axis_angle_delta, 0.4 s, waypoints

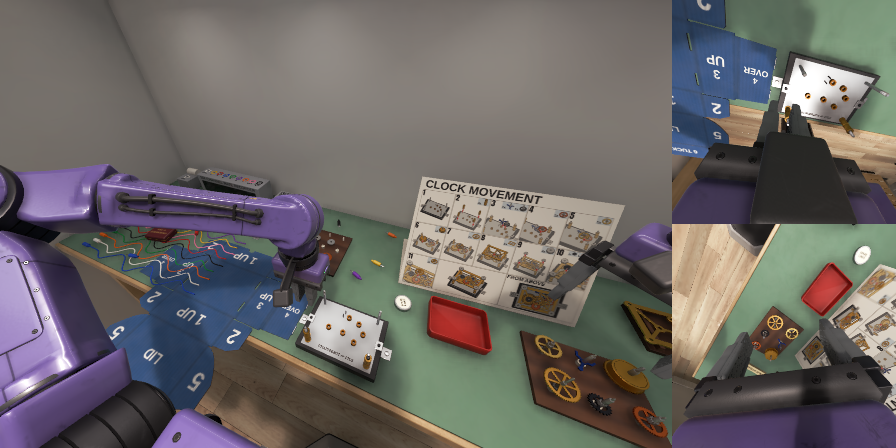R 369 -246 274, 0 0 -100, 69 72 0, 94. L 358 179 121, 0 0 -100, 0 -100 0, 18. Base. Head 20 40. Camera 129 29 548, 72 26 -65, 34 -94 0

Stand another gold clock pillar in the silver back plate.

right position: 0.1 0.0 0.0
left position: 15.1 5.6 -1.9; rotation: -0.35 0.92 0.18 0.3; gripper: 2.1
base: 0.0 0.0 0.0
